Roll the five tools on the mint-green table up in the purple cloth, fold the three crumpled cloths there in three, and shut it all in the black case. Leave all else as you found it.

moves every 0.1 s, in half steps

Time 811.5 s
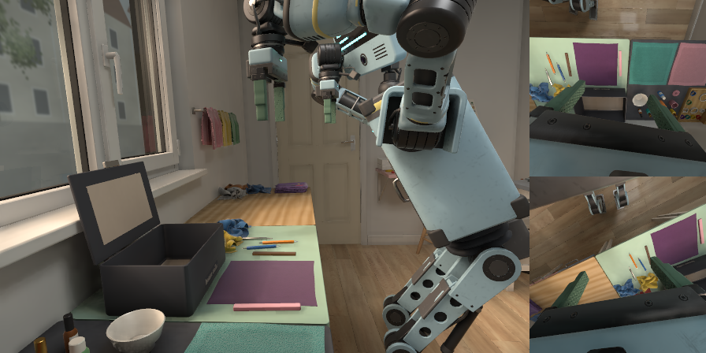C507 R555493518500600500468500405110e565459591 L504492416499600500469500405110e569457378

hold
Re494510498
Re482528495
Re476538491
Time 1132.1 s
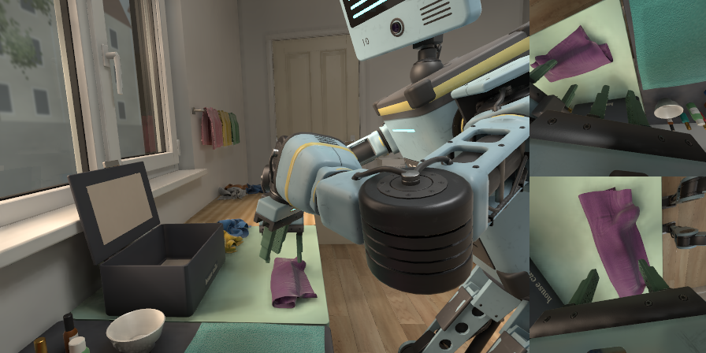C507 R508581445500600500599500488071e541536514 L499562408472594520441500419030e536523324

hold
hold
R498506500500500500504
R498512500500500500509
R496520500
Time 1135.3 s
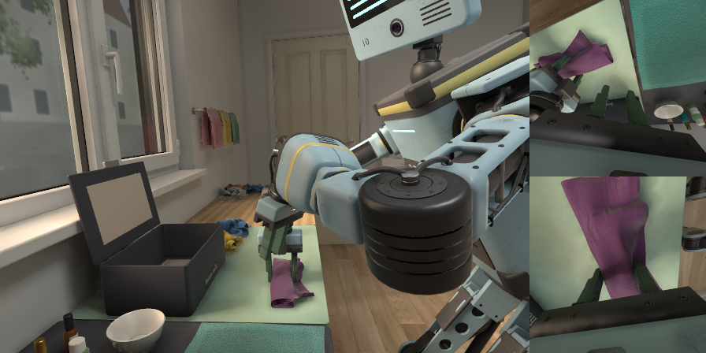C507 R506594445500600500599500488050e543540513 L499562408472594520441500419030e536523324

hold
R500500500500500500497
hold
R500500500500500500497
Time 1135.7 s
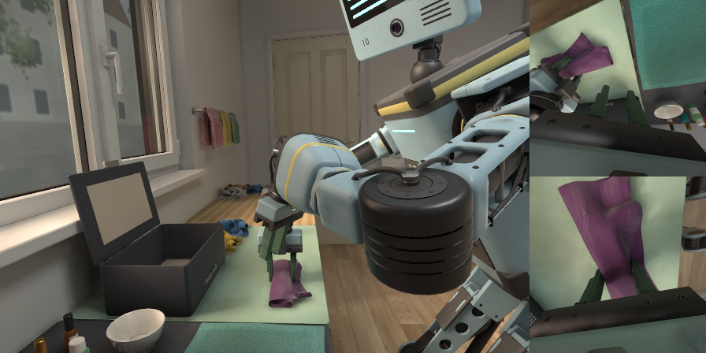C507 R506594445500600500599500488047e543540513 L499562408472594520441500419030e536523324

hold
R500500500500500500497
hold
R500500500500500500497
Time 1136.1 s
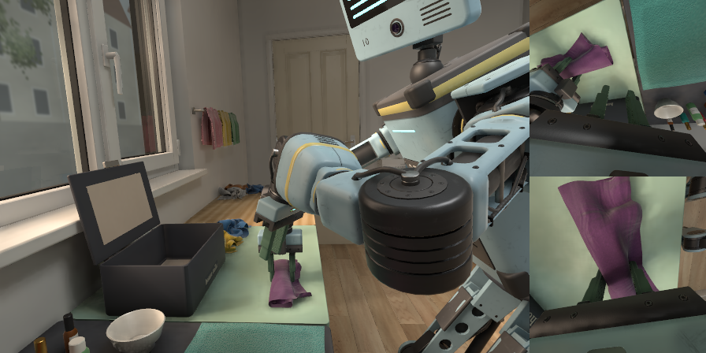C507 R506594445500600500599500488041e543540513 L499562408472594520441500419030e536523324

hold
R500500500500502500497
hold
R500502500500500500497
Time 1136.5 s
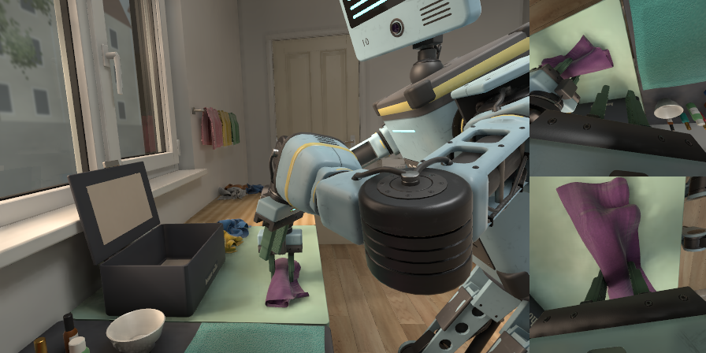C507 R506594445500600500599500488032e543540513 L499562408472594520441500419030e536523324

hold
R500500500500500500497
hold
R500500500500500500497
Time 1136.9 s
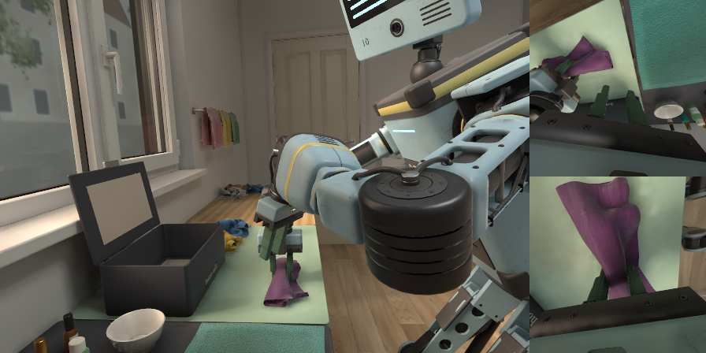C507 R506594445500600500599500488030e543540513 L499562408472594520441500419030e536523324

hold
R502502498500500500497
hold
R500500500500500500497
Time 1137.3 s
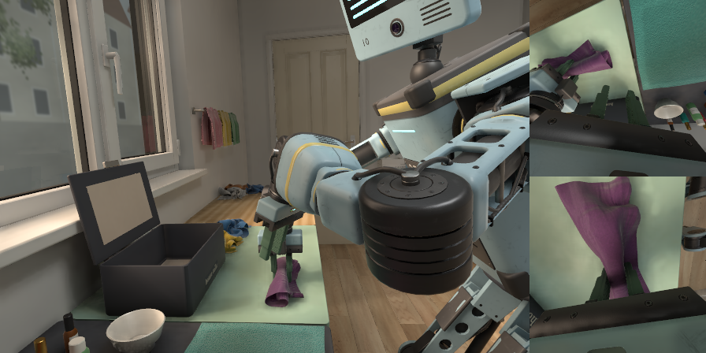C507 R506594445500600500599500488024e543541513 L499562408472594520441500419030e536523324

hold
hold
hold
hold
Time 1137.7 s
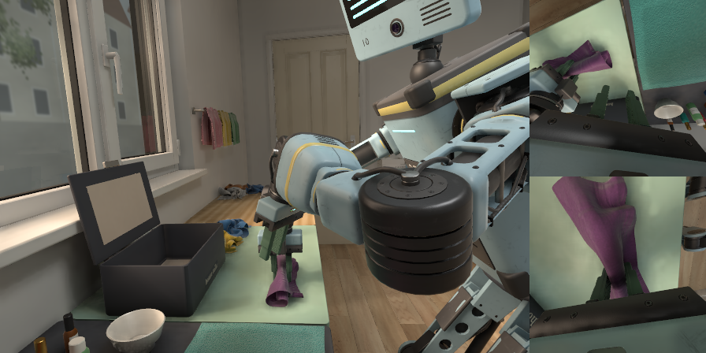C507 R506594445500600500599500488024e543540513 L499562408472594520441500419030e536523324

hold
hold
R500494500
R500488500
R496482500
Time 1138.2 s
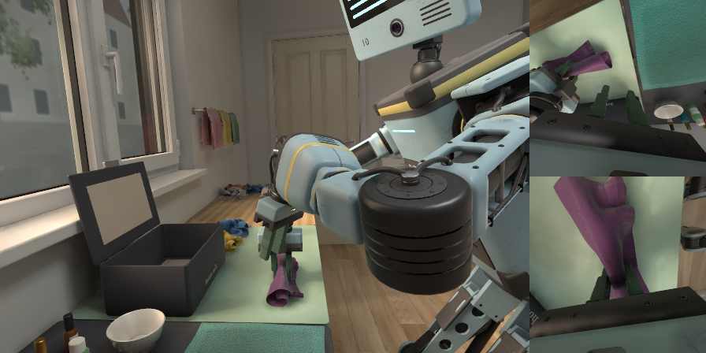C507 R506593445500600500599500488023e543540513 L499562408472594520441500419030e536523324

R494478500500498500500
R492478500
R490480502
R486484503
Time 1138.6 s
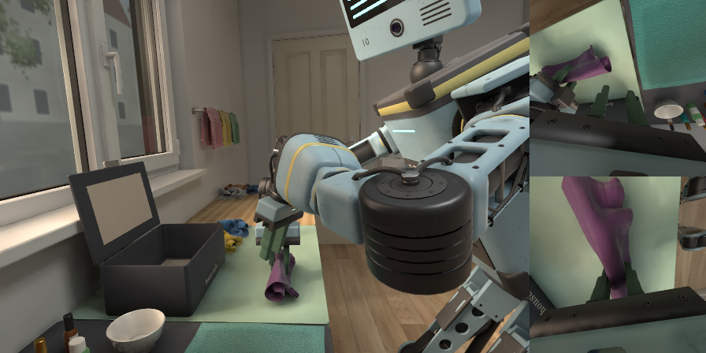C507 R505589446500600500599500489023e542538513 L499562408472594520441500419030e536523324

R482486503
R474488503
R468490503
R468492503
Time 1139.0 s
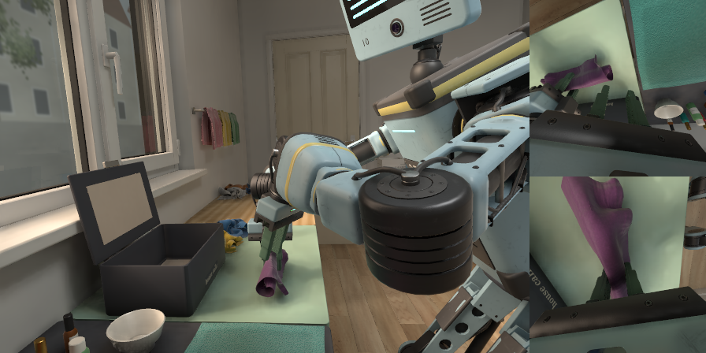C507 R500586446500600500599500489023e540536512 L499562408472594520441500419030e536523324

R470496503
R476496503
R484498501
hold
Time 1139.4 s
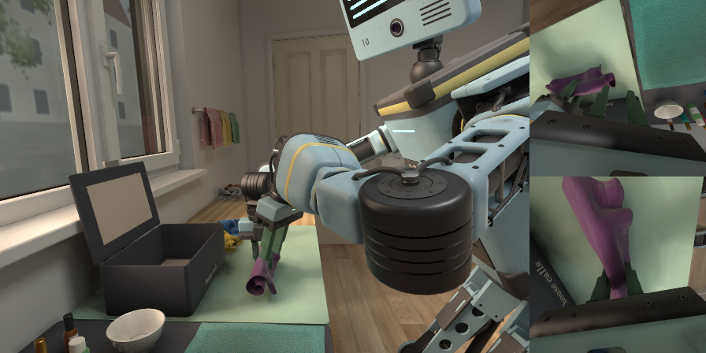C507 R494585447500600500599500489023e539534510 L499562408472594520441500419030e536523324

R498500500
hold
hold
hold
hold
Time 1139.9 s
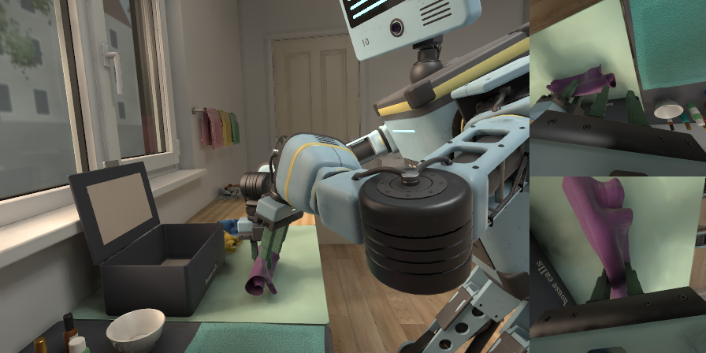C507 R494585447500600500599500489023e539534510 L499562408472594520441500419030e536523324

R500502500502500504500
R502504500502500510500
R504506500501500516500
R504508500501500520500
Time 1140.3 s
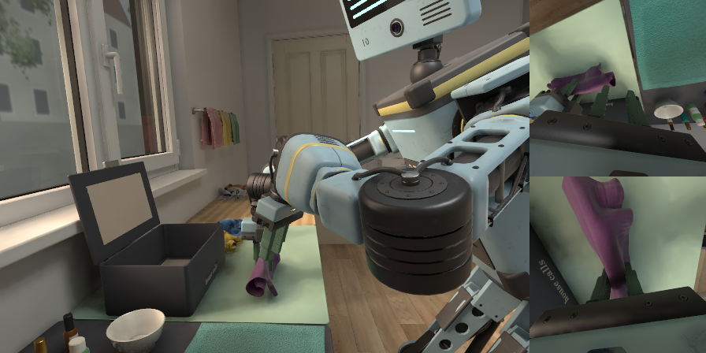C507 R495586447491600501599509489023e540535511 L499562408472594520441500419030e536523324

R506508500503500520500
R508508500503500522500
R508510498503500522500
R512512498503500520500
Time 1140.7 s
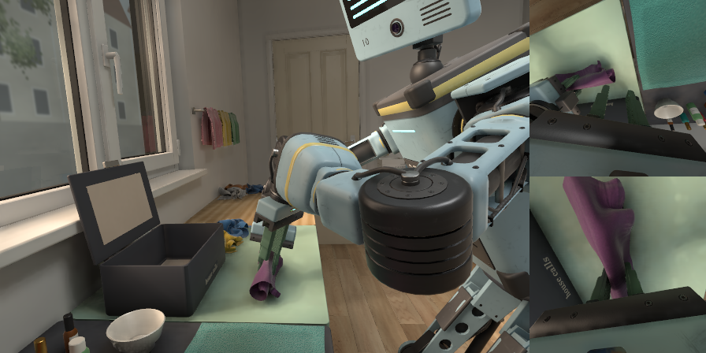C507 R496588446478597503597523489023e541537515 L499562408472594520441500419030e536523324

R514510499503500518500
R516510499503500516500e506504512
R520510497501500516500
R522508497501500516500
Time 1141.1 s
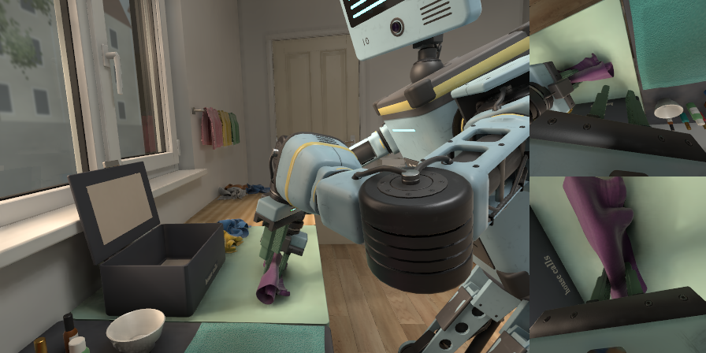C507 R500591446464593504592537489023e543539517 L499562408472594520441500419030e536523324

R522508497500500512500
R520504497500500510500
R522504497
R524502497502500504500
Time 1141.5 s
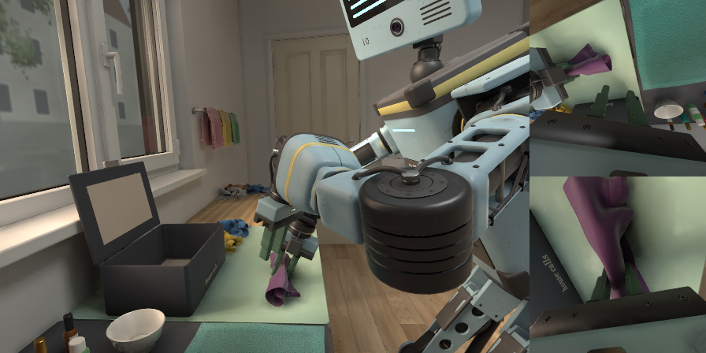C507 R504592446458591505590542489023e545541518 L499562408472594520441500419030e536523324

R522502497
R520500497500500502500
R514500499500500502500
R510500500
